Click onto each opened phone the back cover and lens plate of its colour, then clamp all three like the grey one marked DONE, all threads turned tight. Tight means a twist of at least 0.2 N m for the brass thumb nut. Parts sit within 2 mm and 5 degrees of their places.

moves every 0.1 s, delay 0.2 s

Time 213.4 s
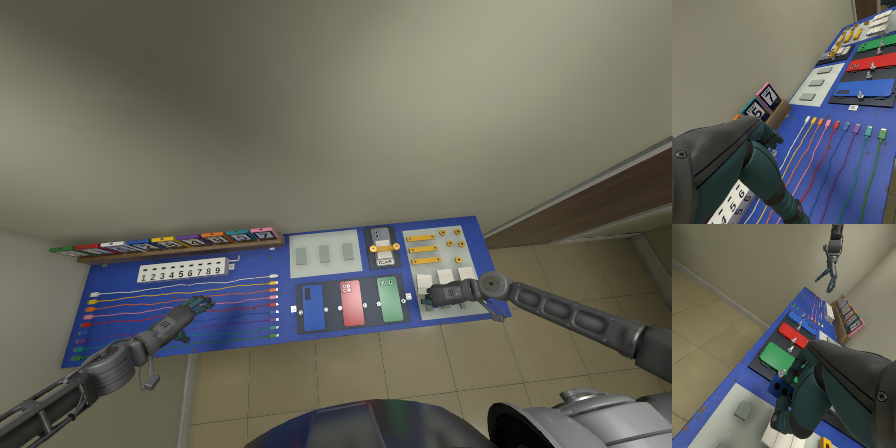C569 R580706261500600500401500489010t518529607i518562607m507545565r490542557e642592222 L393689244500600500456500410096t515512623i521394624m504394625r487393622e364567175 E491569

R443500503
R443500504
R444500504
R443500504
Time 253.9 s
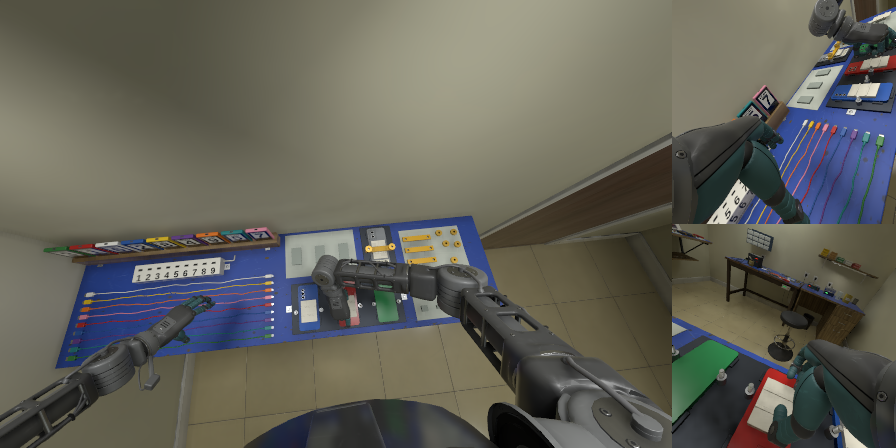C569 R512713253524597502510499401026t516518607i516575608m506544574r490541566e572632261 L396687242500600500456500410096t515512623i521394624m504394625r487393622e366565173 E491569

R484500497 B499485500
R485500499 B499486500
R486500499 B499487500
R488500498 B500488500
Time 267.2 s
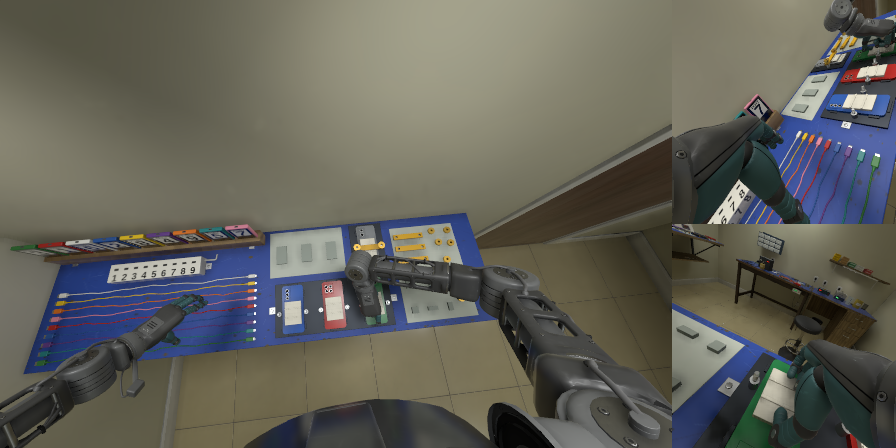C570 R534712254523597501513498401029t515515607i516576607m506543573r490540565e594631257 L394679240500600500457500410096t515512623i521394624m504394625r487393622e366557170 E491569

R500486500
R500490500
hold
hold
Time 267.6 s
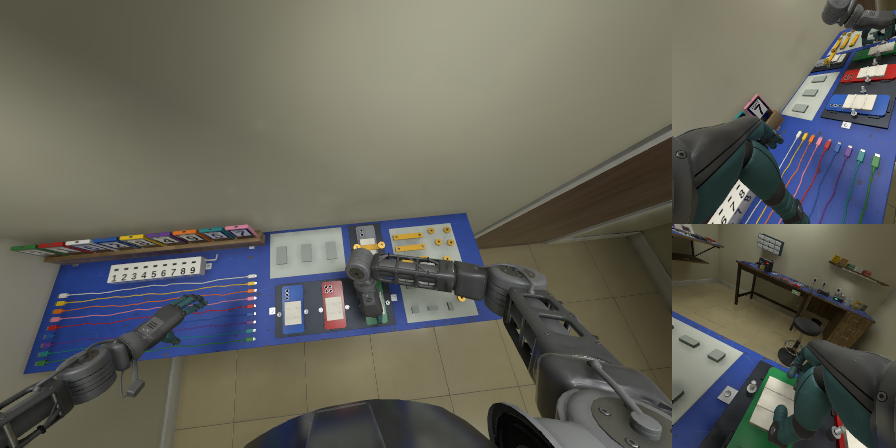C570 R534706254522597501513498401026t516518606i516576607m506543574r490540566e596629258 L394679240501600500457500410096t515512623i521394624m504394625r487393622e366557170 E491569

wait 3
R501500499
R503500500 B501503500
R505500500 B501505500
R507500502 B500508500
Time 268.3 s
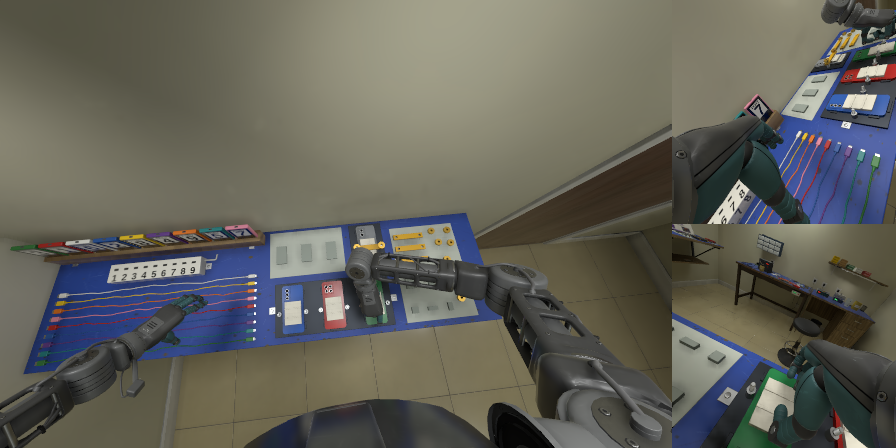C570 R534706254523597501513498401026t516518606i516576607m506543574r490540566e596629258 L394679240500600500457500410096t515512623i521394624m504394625r487393622e366557170 E491569

R510500500 B500510500
R513501501 B501513500
R513500502 B501514500
R515500502 B500515500
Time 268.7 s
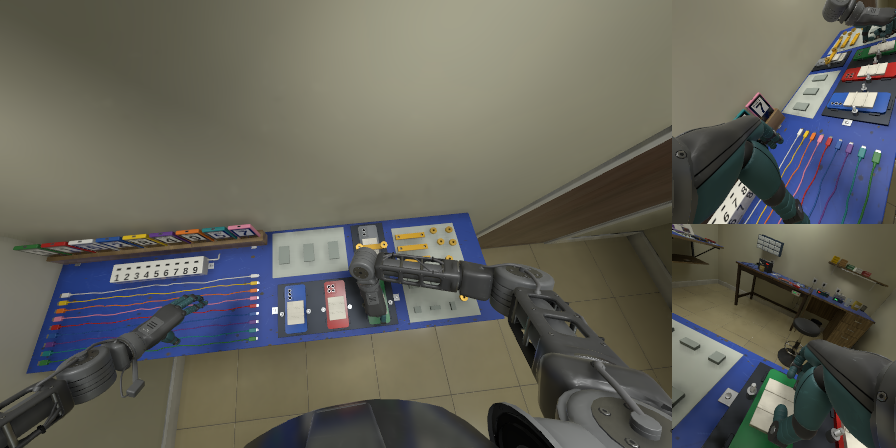C568 R536703258523597501512498401026t516518606i516576607m506543574r490540566e597625261 L392676245501600500456500410096t515512623i521394624m504394625r487393622e364555175 E491569

R515500501 B500515500
R515500501 B501515500
R514500502 B501515500
R514500502 B501514500
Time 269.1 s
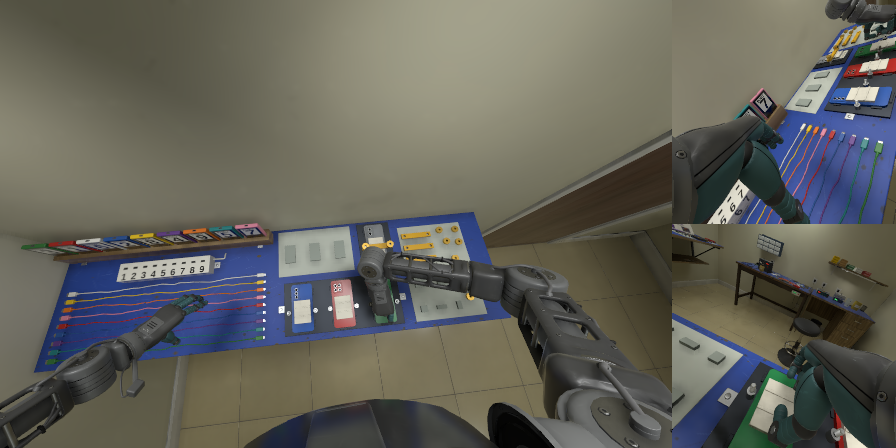C569 R544706261523597501511498401026t516518606i516576607m506543574r490540566e604626262 L394679249501600500455500411096t515512623i521394624m504394625r487393622e365557180 E491569

R512500501 B501512500
R510500502 B500510501
R508500501 B500508501
R505500499 B501505500
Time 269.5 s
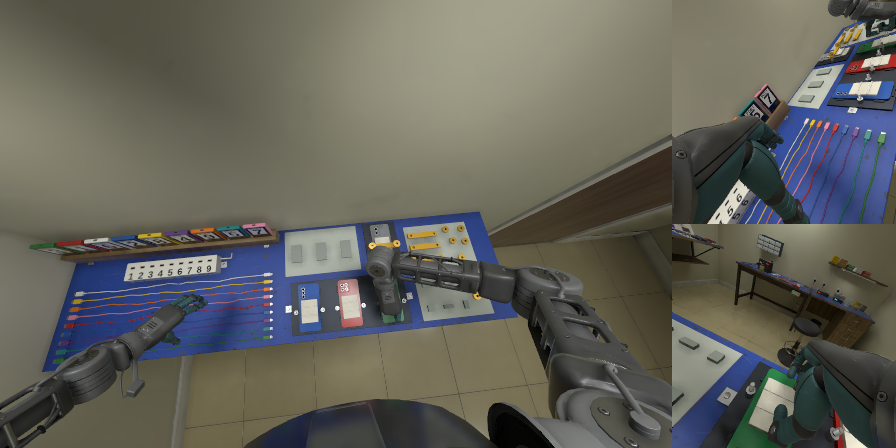C569 R548705257523597501512498401026t516518606i516576607m506543574r490540566e607622257 L392677242500600500456500410096t515512623i521394624m504394625r487393622e364556172 E491569

hold
R502500501
hold
hold
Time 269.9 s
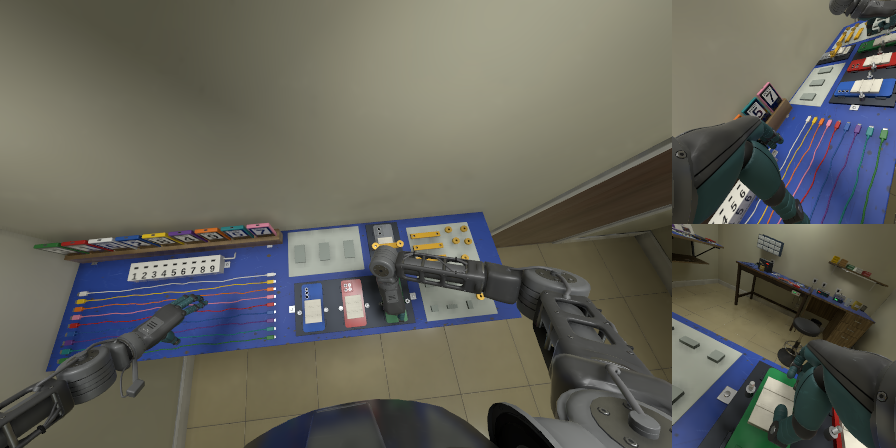C569 R552704258523597501512498401026t516518606i516576607m506543574r490540566e610621257 L394677245500600500456501410096t515512623i521394624m504394625r487393622e365556175 E491569

hold
hold
hold
Rt501499503i500502504m500500502
Rt503494511i501510513m499503518
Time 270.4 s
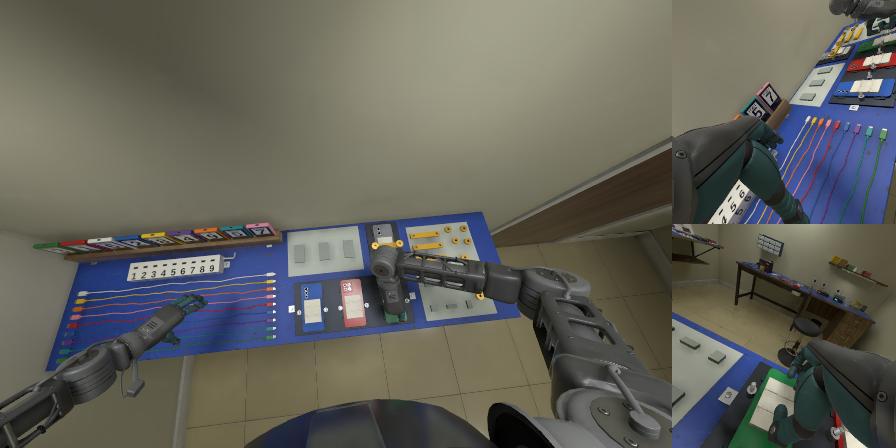C569 R552705258523597501512498401026t516518606i516576607m506543574r490540566e610621257 L394678244500600500456500410096t515512623i521394624m504394625r487393622e365556175 E491569

Rt500484517i502522517m499519539
Rt497474514i504523513m500552547
Rt498477506i505516504m501555533
Rt499485500i503505500m501542512
Ri504504499m501521500
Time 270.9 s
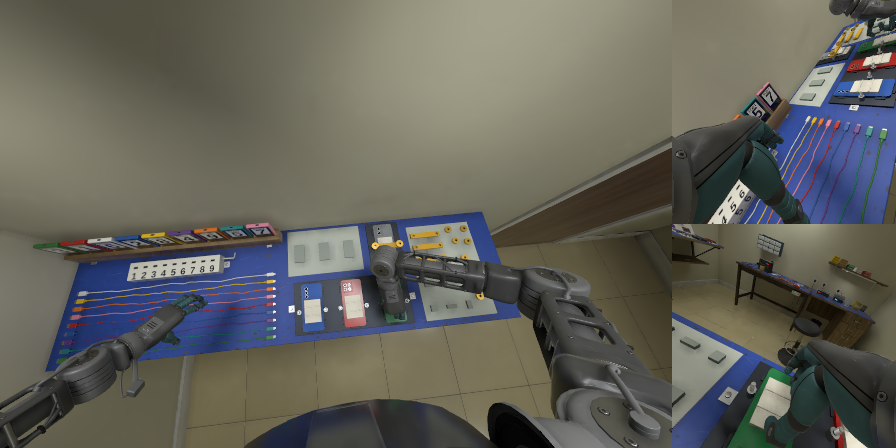C569 R552705258523597501512498401061t517503623i518597625m505561613r490540566e610621257 L394678244500600500456500410096t515512623i521394624m504394625r487393622e365556175 E491569

Rt499497499
hold
hold
R502493502
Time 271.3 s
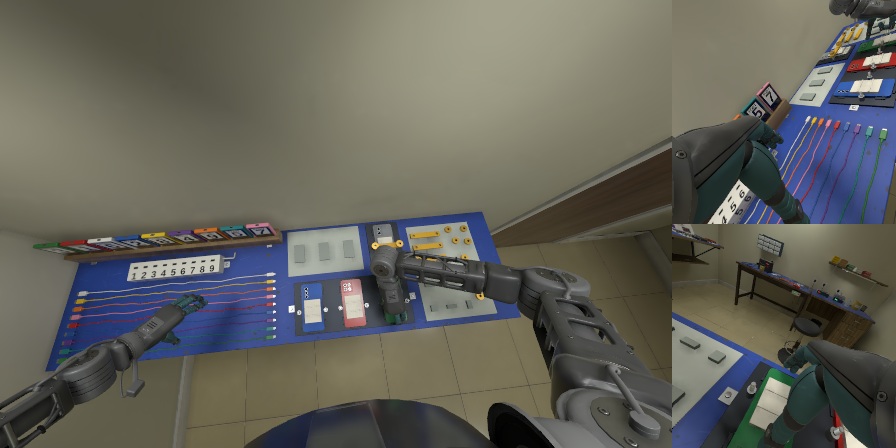C569 R552705258523597501512498401096t516488623i523605624m506605625r490540566e610621257 L394678244500600500456500410096t515512623i521394624m504394625r487393622e365556175 E491569

R505484504500500501500t500507501i500496501m500496500
R513480513500500502500t500518502i500484501m500488500
R524481523500500504500m500487500
R533487532500500505500t500514500i500488500m500488500
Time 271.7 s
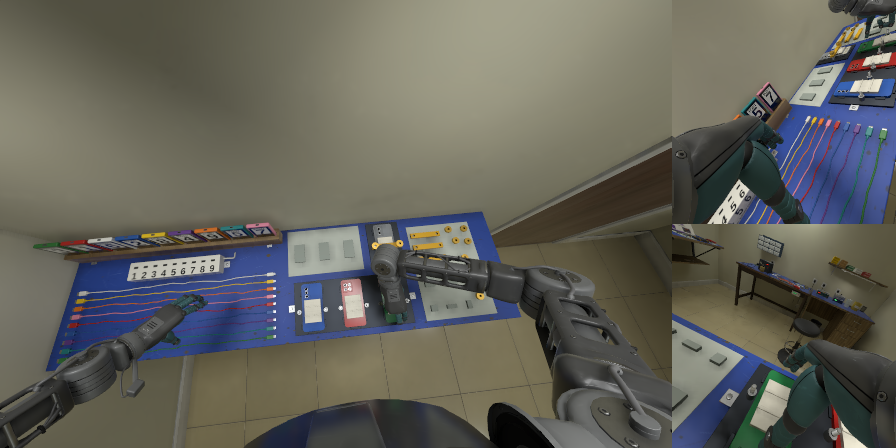C569 R553701259522598501512498401096t515489623i524605624m506606625r490540566e611620257 L394677244500600500456500410096t515512623i521394624m504394625r487393622e365556175 E491569

R539494538500501506500t500511500i500488500m500488500
R541499540499501506500t500513500i500487500m500488500
R542500540499500507500t500514500i500488500m500488500
R541500541500500507500t500511500i500488500m500488500
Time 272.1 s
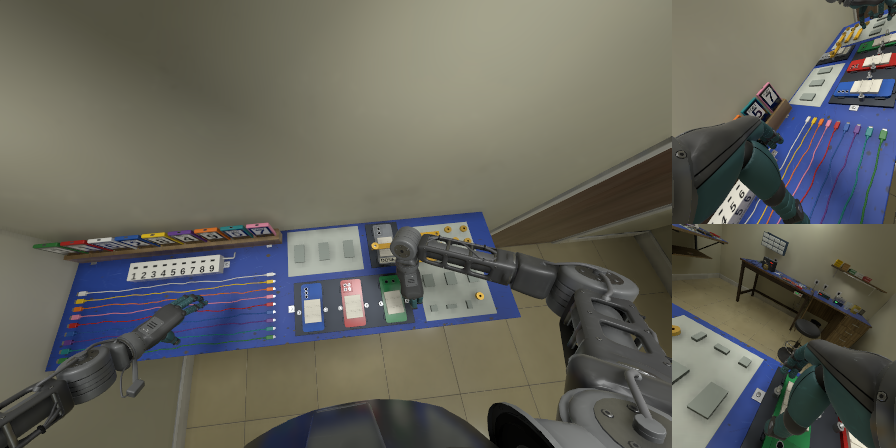C569 R565696271515599501512499401066t515508624i524587625m506590625r490540566e620611257 L394678244501600500456500410096t515512623i521394624m504394625r487393622e365556175 E491569

R541501540500500506500t500508500i500495500m500488500
R537508536500500506500t500502500i500495500m500495500
R530516530500500505500t500502500m500495500
R520520519501500503500t500504499i500495499m500498499
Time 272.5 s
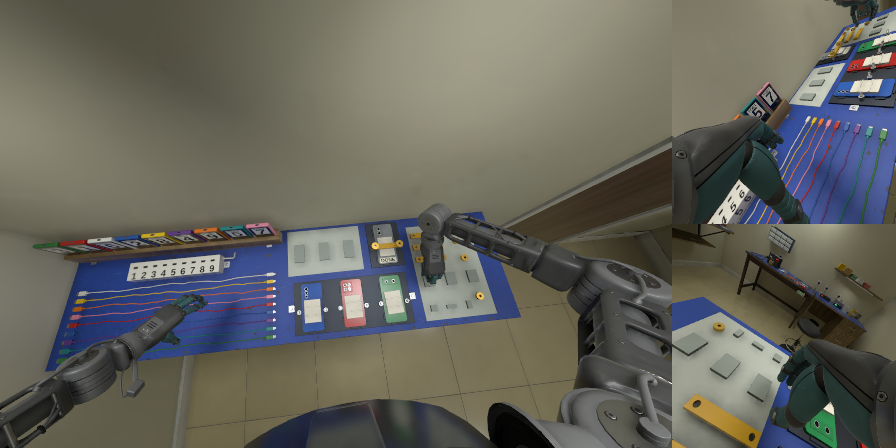C569 R583696288506600500511499401037t515522624i524572625m506574625r490540566e625605256 L394678244501600500456500410096t515512623i521394624m504394625r487393622e365556175 E491569

R510520510t500501500i500499500m500498500
R504514503
hold
hold
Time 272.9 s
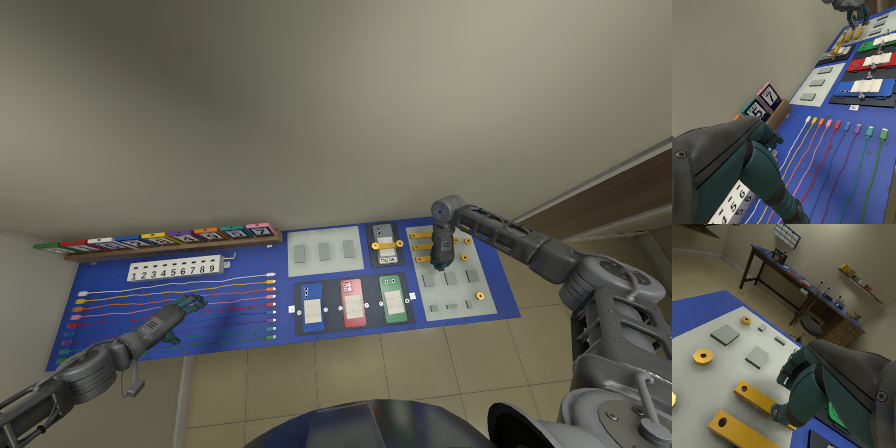C569 R592703297500600500511500401029t515525624i524568625m506570625r490540566e622607258 L394678244500600500456500410096t515512623i521394624m504394625r487393622e365556175 E491569

hold
R499505500
R499510500500501500500
R499514500
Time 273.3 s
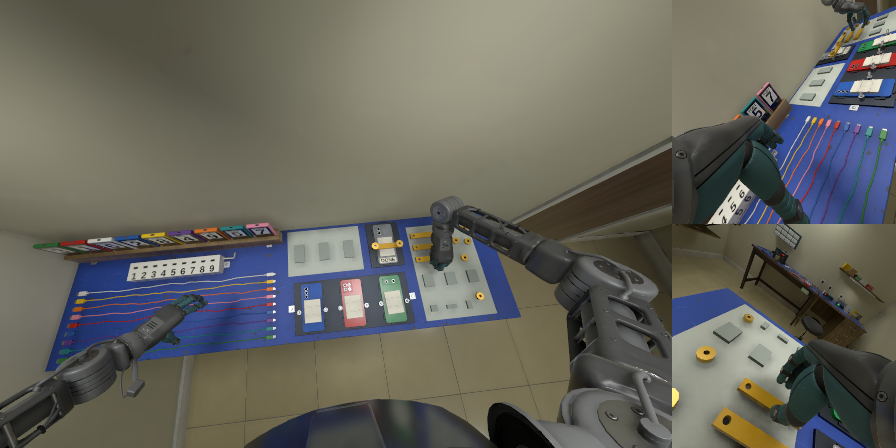C569 R592705297500600500511500401031t515524624i524570625m506570625r490540566e621608258 L394678244500600500456500410096t515512623i521394624m504394625r487393622e365556175 E491569

R500514500
R500512500
R500509500
hold
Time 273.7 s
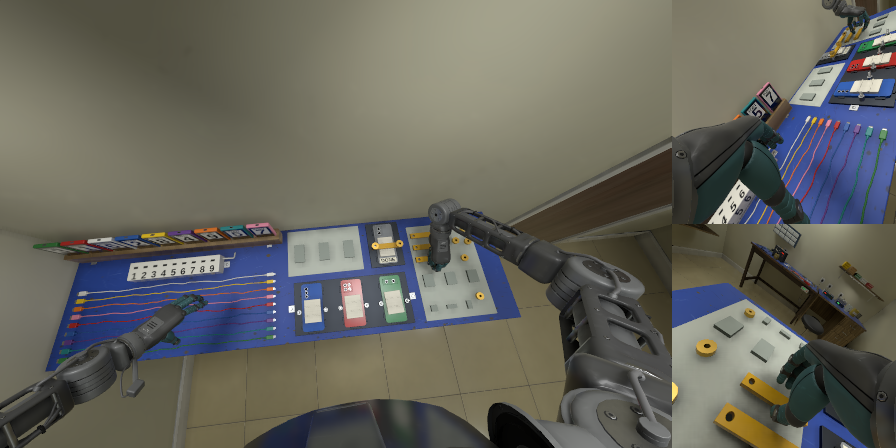C569 R592710297500600500510500401031t515524624i524570625m506570625r490540566e619611259 L394678244500600500456500410096t515512623i521394624m504394625r487393622e365556175 E491569

hold
R500500500
Rt500505500i500495500m500495500
hold
Rt500505500i500495500m500495500
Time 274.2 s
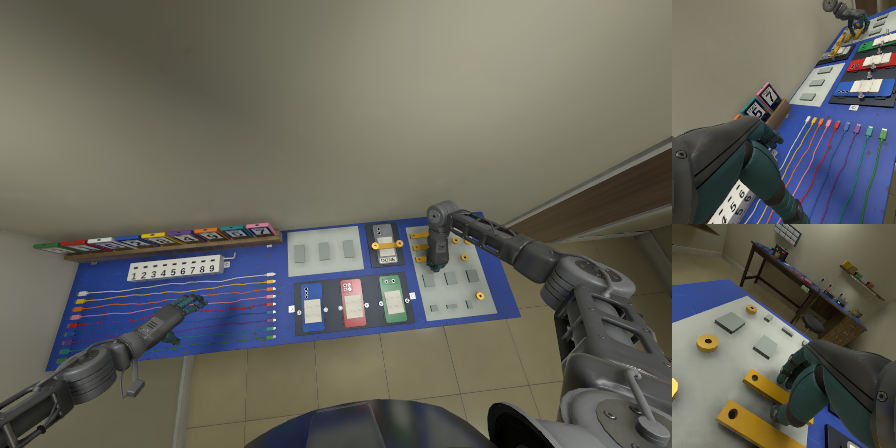C569 R592712297500600500510500401031t515524624i524570625m506570625r490540566e618612259 L394678244500600500456500410096t515512623i521394624m504394625r487393622e365556175 E491569

Rt500505500i500495500m500495500
Ri500495500m500495500
Rt500504500i500495500m500495500
Rt500502500i500499500m500499500
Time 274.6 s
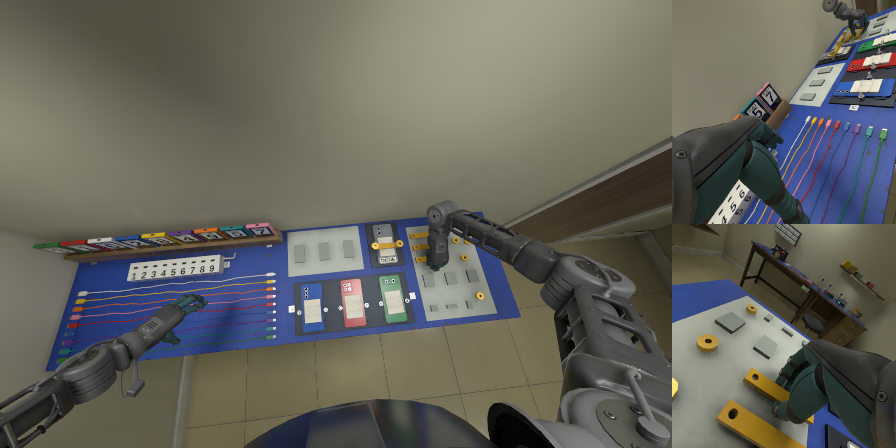C569 R592712297500600500510500401020t515529625i524564625m506564625r490540566e618612259 L394678244500600500456500410096t515512623i521394624m504394625r487393622e365556175 E491569

Rt501507498i499498499m500499499r500501499
Rt501512496i499496498m500497498r500500497
Rt501513496i499494498m500495498
Rt501511497r500500497
